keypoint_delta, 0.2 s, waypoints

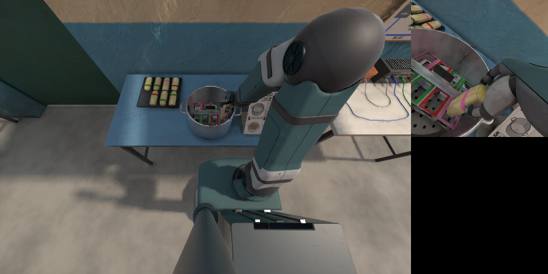R 116 635 474, -10 99 0, 5 0 100, 26, tips 15 18 124, 15 74 125, 6 44 63. Base. Head 0 66. Camera 890, 0 91 41, 100 0 0

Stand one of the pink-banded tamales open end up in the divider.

R503508498501500517500499487t500507499i501492499 B500500500
